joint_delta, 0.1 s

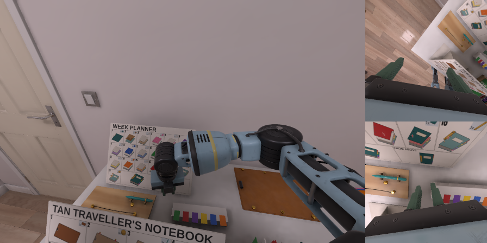R joints 106 23 -99 97 76 -79 84, 499 -75 99, 14 -1 -99, -13 -99 0, 24. L joints -5 134 33 100 129 -83 30, 451 345 376, 0 0 -100, 0 -100 0, 110. Torso joints 455. Base. Camera 170 -28 597, 83 -27 -49, -31 -95 0

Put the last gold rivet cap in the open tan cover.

R486449503447495501499500 L499499499499499500498500 B500500500
